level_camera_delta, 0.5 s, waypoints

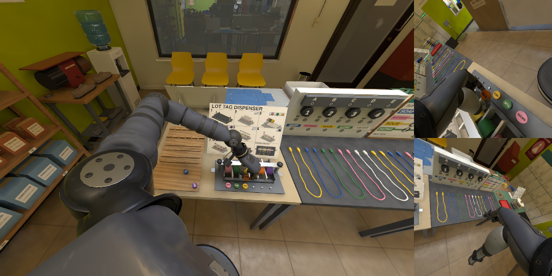R 524 173 71, 0 100 0, 72 0 69, 96, tips 15 -12 123, 21 106 124, 4 106 125, -13 107 122, -28 104 102. L 188 591 325, -1 100 0, -89 0 45, 11, tips 15 -29 124, 15 -65 125, 7 -45 63, -10 -43 56, -22 -42 51. Base. Head 46 45. Camera 678, 0 71 70, 100 0 0

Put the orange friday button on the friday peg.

R500500500500500500500 L585533481501493500489t501490497i501510497m500500500r500500500l501501501 E499500
